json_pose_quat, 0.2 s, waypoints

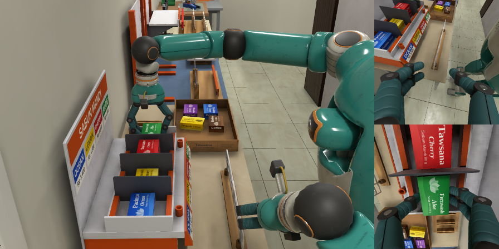R 565 -233 166, 1 -1 -100, 100 0 1, 52, tips 0 -38 146, 12 31 147, -12 31 147. L 319 166 203, 13 -74 -66, -98 -17 1, 49, tips 0 34 146, 12 -33 147, -12 -33 147. Base. Camera 462 712 683, 0 -88 -47, -100 1 -1
{"right": {"position": [0.565, -0.233, 0.166], "rotation": [0.006, 0.706, 0.708, -0.002], "gripper": 0.052, "thumb": [0.000, -0.038, 0.146], "index": [0.012, 0.031, 0.147], "middle": [-0.012, 0.031, 0.147]}, "left": {"position": [0.319, 0.166, 0.203], "rotation": [0.267, 0.699, -0.585, 0.313], "gripper": 0.049, "thumb": [0.000, 0.034, 0.146], "index": [0.012, -0.033, 0.147], "middle": [-0.012, -0.033, 0.147]}, "base": [0.000, 0.000, 0.000]}

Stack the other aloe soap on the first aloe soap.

{"right": {"position": [0.566, -0.233, 0.167], "gripper": 0.056, "thumb": [0.000, -0.041, 0.146], "index": [0.012, 0.034, 0.147], "middle": [-0.012, 0.034, 0.147]}, "left": {"gripper": 0.050, "thumb": [0.000, 0.035, 0.146]}}
